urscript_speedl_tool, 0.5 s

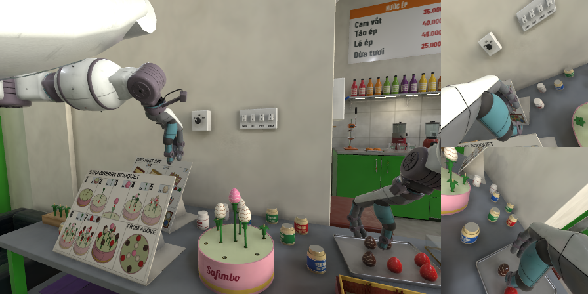R 428 325 591, 0 100 1, -28 -1 96, 44, tips 21 25 153, 33 90 154, 9 90 155. L -161 95 706, -2 100 4, -12 3 -99, 31, tips 21 -32 153, 34 -83 155, 9 -84 154. Base. Camera 417, 0 9 100, 100 2 0

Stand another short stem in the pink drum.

speedl(in_tool([0.000, 0.000, 0.000, 0.00, 0.00, 0.00]), a=5) # right
rq_move(161) # right
set_thumb([0.000, 0.000, 0.000]) # right
set_index([0.000, 0.000, 0.000]) # right
set_middle([0.000, 0.000, 0.000]) # right
speedl(in_tool([-0.323, -0.076, -0.002, -0.02, 0.01, 0.01]), a=5) # left
rq_move(188) # left
set_thumb([0.000, 0.000, 0.000]) # left
set_index([0.000, 0.000, 0.000]) # left
set_middle([0.000, 0.000, 0.000]) # left
set_base([0.000, 0.000, 0.000])
